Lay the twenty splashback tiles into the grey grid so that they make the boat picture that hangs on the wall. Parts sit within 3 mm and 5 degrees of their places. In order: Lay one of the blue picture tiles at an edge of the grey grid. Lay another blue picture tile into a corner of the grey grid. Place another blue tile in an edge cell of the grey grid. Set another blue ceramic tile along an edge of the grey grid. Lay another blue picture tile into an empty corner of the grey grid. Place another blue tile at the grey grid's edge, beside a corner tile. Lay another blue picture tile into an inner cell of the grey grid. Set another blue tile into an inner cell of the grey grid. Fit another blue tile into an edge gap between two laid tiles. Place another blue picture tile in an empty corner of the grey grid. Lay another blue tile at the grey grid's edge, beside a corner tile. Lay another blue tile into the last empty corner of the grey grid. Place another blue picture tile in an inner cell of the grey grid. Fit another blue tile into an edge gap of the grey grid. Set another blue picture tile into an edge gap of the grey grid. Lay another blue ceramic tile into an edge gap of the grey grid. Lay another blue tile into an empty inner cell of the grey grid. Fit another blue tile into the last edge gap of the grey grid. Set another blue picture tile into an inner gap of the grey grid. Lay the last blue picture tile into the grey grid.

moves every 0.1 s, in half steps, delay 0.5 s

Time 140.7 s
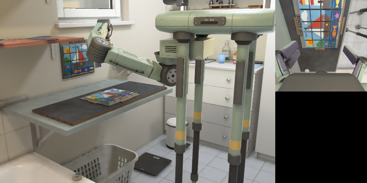C515 R453571642500600500579500438120e457534555

hold
hold
hold
hold
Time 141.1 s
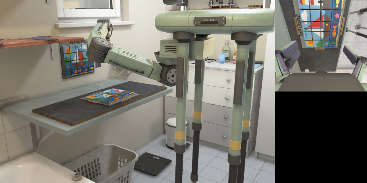C515 R453571642500600500579500438120e457534555

done
